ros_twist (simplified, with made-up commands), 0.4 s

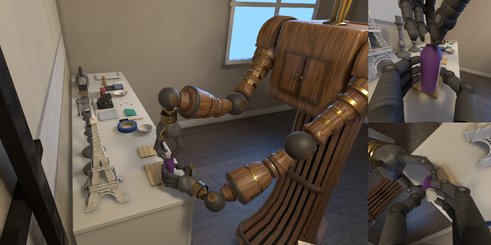R 651 -119 156, 0 0 -100, 78 -63 0, 20, tips 0 -17 144, 23 10 144, 0 20 147, -23 15 146. L 646 -118 81, 29 -96 0, -96 -29 0, 35, tips 0 27 145, 23 -25 146, 0 -25 146, -23 -25 146. Camera 970 587 707, -42 -78 -47, -89 46 3

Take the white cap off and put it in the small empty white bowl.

right_twist: {linear: {x: -0.014, y: 0.002, z: 0.002}, angular: {x: 0.00, y: 0.00, z: 1.92}}
right_gripper: {position: 0.005}
right_thumb: {thumb_x: 0.000, thumb_y: 0.003, thumb_z: -0.002}
right_index: {index_x: 0.000, index_y: 0.000, index_z: 0.000}
right_middle: {middle_x: 0.000, middle_y: 0.003, middle_z: 0.001}
right_ring: {ring_x: 0.000, ring_y: 0.003, ring_z: -0.002}
left_twist: {linear: {x: 0.000, y: 0.000, z: 0.000}, angular: {x: 0.00, y: 0.00, z: 0.00}}
left_gripper: {position: 0.020}
left_thumb: {thumb_x: 0.000, thumb_y: -0.002, thumb_z: -0.002}
left_index: {index_x: 0.000, index_y: 0.001, index_z: -0.003}
left_middle: {middle_x: 0.000, middle_y: -0.003, middle_z: 0.001}
left_ring: {ring_x: 0.000, ring_y: -0.003, ring_z: 0.001}
